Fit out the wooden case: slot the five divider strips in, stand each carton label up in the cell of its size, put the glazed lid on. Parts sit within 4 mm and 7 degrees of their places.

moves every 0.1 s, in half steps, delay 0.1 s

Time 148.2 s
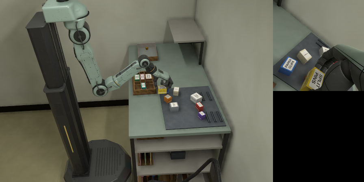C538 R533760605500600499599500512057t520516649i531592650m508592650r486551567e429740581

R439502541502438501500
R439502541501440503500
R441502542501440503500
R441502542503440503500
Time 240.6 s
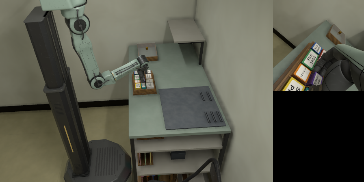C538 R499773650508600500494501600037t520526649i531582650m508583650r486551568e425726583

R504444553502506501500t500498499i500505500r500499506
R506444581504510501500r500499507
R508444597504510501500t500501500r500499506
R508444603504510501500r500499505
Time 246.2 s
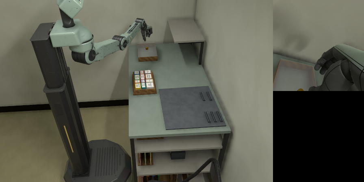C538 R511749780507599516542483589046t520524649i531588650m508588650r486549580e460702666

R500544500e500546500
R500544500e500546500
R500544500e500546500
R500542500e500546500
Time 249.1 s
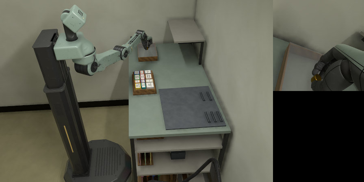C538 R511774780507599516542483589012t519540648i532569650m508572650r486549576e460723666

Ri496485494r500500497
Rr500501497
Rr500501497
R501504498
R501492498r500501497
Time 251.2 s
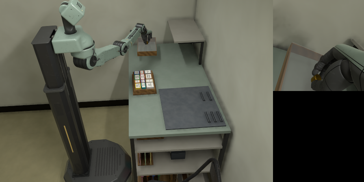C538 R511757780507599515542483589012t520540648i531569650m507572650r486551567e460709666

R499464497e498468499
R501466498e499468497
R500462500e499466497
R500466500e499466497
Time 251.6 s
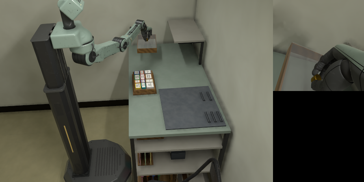C538 R511749780507599515542483589012t519540648i531569650m507572650r486551567e460702665

R499478497e498474499
R499492497e497488497
Re499498497
hold
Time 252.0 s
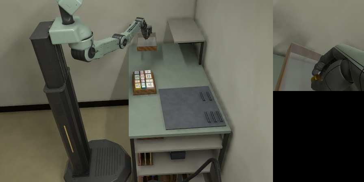C538 R511746780507599515542483589012t520540648i531569650m507572650r486551567e460699665

hold
R498494482
R498496467
R497500458t503532487i496484494m500484493
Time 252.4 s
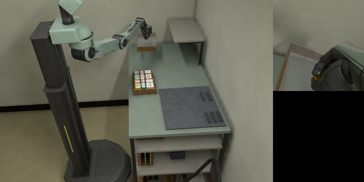C538 R511746778507599515542483589012t520540648i531569650m507572650r486551567e459706663

R496496454
R496500443500500500500
R496500437
R495500430
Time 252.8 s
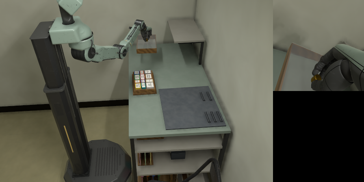C538 R510747767508598516542482589012t519540648i531569650m507572650r486551567e458722655

R494500419
R494504410
R494504404
R493504399
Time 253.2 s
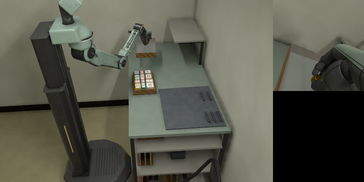C538 R509748749508598516542482589012t519540648i531569650m507572650r486551567e455738643

R493504395
R493504395499498502500
R495504395
R494504397
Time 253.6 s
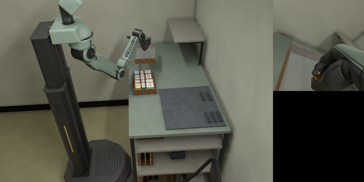C538 R507749729508598517542481589012t519540648i531569650m507572650r486551567e453747632

R492504397
R493504395
R493504395
R495504395497498501500
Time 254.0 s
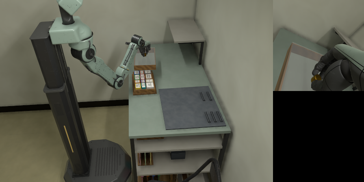C538 R505751706508598517542481589012t519540648i531569650m507572650r486551567e450757618

R494506397
R492506397t502531487
R493504395
R495504395
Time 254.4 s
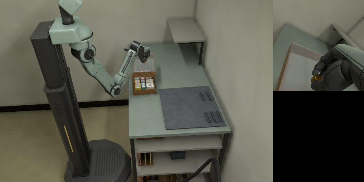C538 R503752681508598517541481589012t519540648i531569650m507572650r486551567e445764602

R495506400
R494506410
R496510432
R497514458
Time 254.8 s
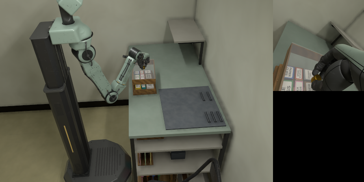C538 R502754662508598517541481589012t519540648i531569650m507572650r486551567e441767593

R499510480
R500502496
hold
hold
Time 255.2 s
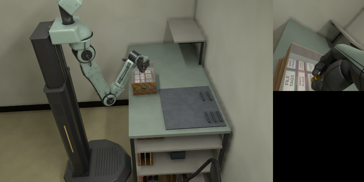C538 R501756657507598517541482589012t519540648i531569650m507572650r486551567e438768590

hold
R495498496501496496500
R490502492503492493500
R490510492504492495500
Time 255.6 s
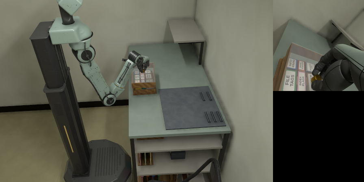C538 R501757656509598517539481590012t519540648i531569650m507572650r486551567e436769589

R494516493503494497500
R497520497
R500516500
R503508503
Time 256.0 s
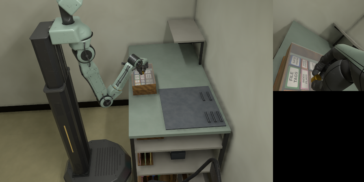C538 R500761655510598519535479591012t519540648i531569650m507572650r486551567e432770586

R506502507
R504504506
R503508503499500502500
R502510501497500503500
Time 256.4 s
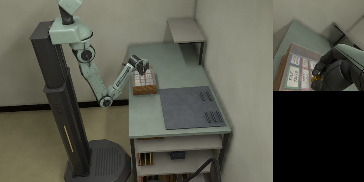C538 R501763656510598519535479591012t519540648i531569650m507572650r486551567e432770587

R502508501497500503500
R501506503497500503500
R501502503497500503500
hold
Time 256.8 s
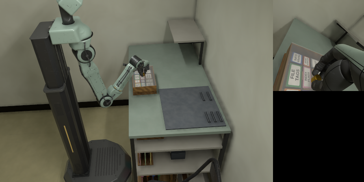C538 R501765657507598516535482592012t519540648i531569650m507572650r486551567e433770587

hold
hold
hold
hold
R501506498
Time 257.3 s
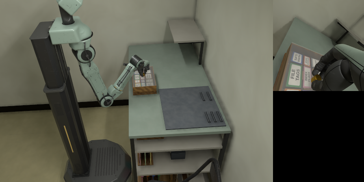C538 R501765657506599516536483592012t519540648i531569650m507572650r486551567e433770588

R499516497
R498518499
R498516499
R500508500
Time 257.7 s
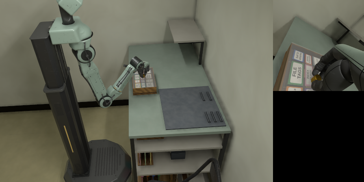C538 R501769657506599516536483592012t519540648i531569650m507572650r486551567e431770586

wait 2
R500502500t500516495i498491497m500492497
Rt500499500i500499500m500499500
Ri500501500m500501500
hold
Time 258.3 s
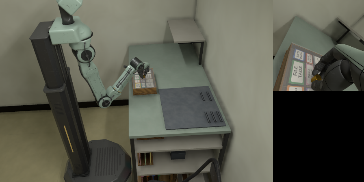C538 R501770657507599516536483592014t519538649i531570651m507573651r486551567e430770586

Rt500500499i500501500m500501500
Rt500499500i500501500
R500500500t500495500i499505499m500504499r500500501
Rt501491500i500511499m501509499r500498506
Rt501487500i499514499m501512499r500499506
Rt501484500i500512500m501511500r500499506
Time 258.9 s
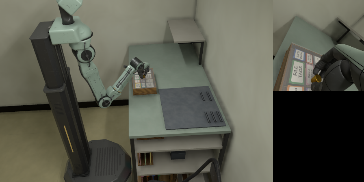C538 R501770657507599516536483592027t519533648i531579650m507580650r486550571e431770586

Rt501484500i500508500r500499506
Rt501486500r500499506
Rt500489501i500501500
hold
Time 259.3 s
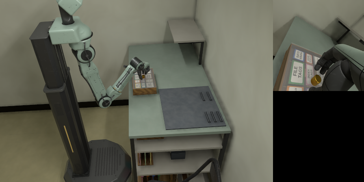C538 R501770657507599516536483592049t520521647i530589650m508589650r486549577e431770586

Rt500494501
Rt499496501
hold
Rt499498501
R500494500t499498501
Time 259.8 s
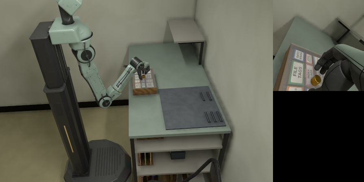C538 R501769657506599515536483592051t520519649i530589650m508589650r486549579e431770586

R500474500t499499501
R500450500t500503500
R500430500t500506499
R500422500
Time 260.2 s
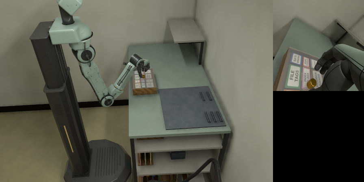C538 R501762657507599516536483592051t519519649i530589650m508589650r486549579e434769588

R500424500499500502500
R500434500
R500450500t500501500
R500470500
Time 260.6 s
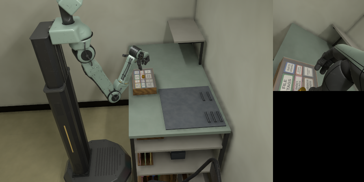C538 R501746657506599516536483592047t519523648i530589650m508589650r486549579e446765595

R500488500
hold
hold
hold
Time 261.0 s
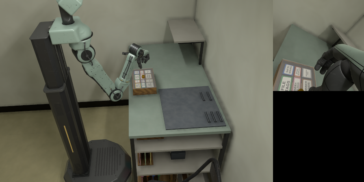C538 R501743657506599515536483592046t520523648i530589650m508589650r486549579e450764596

hold
hold
hold
hold
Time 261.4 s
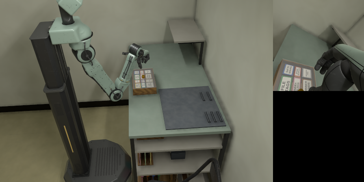C538 R501744657506599516536483592046t520523648i530589650m508589650r486549579e450764596

hold
hold
hold
hold
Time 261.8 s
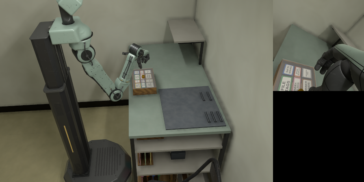C538 R501744657506599516536483592046t520523648i530589650m508589650r486549579e450764596

done
